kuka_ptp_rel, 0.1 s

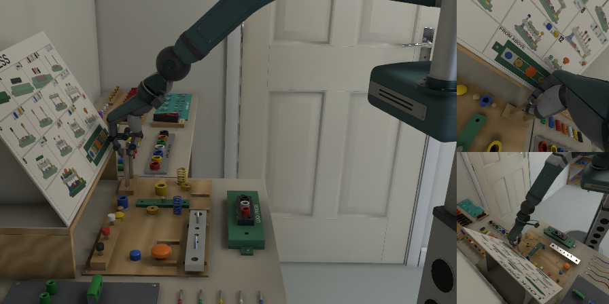R joints -63 70 63 10 0, 376 658 105, 0 0 -100, 45 89 0, 0, tips 15 37 124, 16 58 125, 7 43 71. Torso joints 770. Base. Camera -768 759 558, 89 -27 -37, -28 -96 3

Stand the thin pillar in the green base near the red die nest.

PTP_REL {A1 -0.21, A2 -2.10, A3 2.64, A4 -0.54, A5 -0.03}
GRIP(0.1)
SET_middle({middle_x 0.0, middle_y 0.0, middle_z -1.0})
